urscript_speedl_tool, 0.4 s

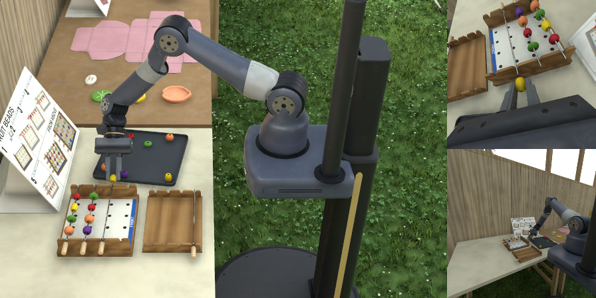R -312 1321 1607, 1 72 -69, -100 2 0, 20. Base. Camera 1376, 1 60 80, 100 -2 0

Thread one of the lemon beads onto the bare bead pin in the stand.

speedl(in_tool([0.001, 0.002, 0.002, -0.01, 0.04, -0.05]), a=5)
rq_move(255)
set_base([0.000, 0.000, 0.000])
